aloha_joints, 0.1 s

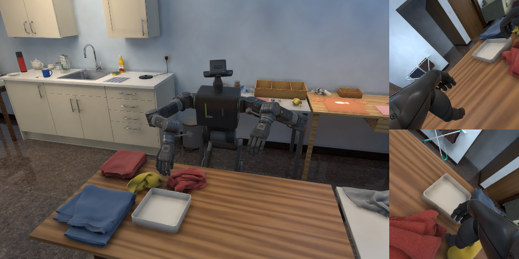R joints 96 21 -74 67 58 -77 43, 687 -104 120, -6 0 -100, 100 4 -6, 39, tips 15 19 125, 21 73 126, 4 73 125, -13 73 122, -28 74 109. L joints 92 60 -56 100 73 -72 21, 590 290 235, 21 -6 -98, -93 28 -22, 60, tips 15 -10 125, 21 -85 126, 4 -85 125, -13 -85 122, -28 -87 109. Torso joints 183. Base. Camera 1679 341 843, -87 -27 -42, -29 96 -2
[1.604, 1.046, -0.972, 1.748, 1.277, -1.251, 0.365, 0.62, 0.015, -0.010, 0.125, 0.021, -0.085, 0.126, 0.004, -0.085, 0.125, -0.013, -0.085, 0.122, -0.028, -0.087, 0.109, 1.671, 0.359, -1.288, 1.175, 1.013, -1.350, 0.753, 0.41, 0.015, 0.019, 0.125, 0.021, 0.073, 0.126, 0.004, 0.073, 0.125, -0.013, 0.073, 0.122, -0.028, 0.074, 0.109, 0.183, 0.000, 0.000, 0.000]

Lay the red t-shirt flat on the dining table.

[1.577, 1.149, -0.918, 1.751, 1.385, -1.212, 0.242, 0.62, 0.015, -0.010, 0.125, 0.021, -0.085, 0.126, 0.004, -0.085, 0.125, -0.013, -0.085, 0.122, -0.027, -0.087, 0.109, 1.650, 0.337, -1.296, 1.145, 0.998, -1.348, 0.774, 0.32, 0.015, 0.024, 0.125, 0.021, 0.070, 0.126, 0.004, 0.070, 0.125, -0.013, 0.070, 0.122, -0.028, 0.071, 0.109, 0.183, 0.000, 0.000, 0.000]
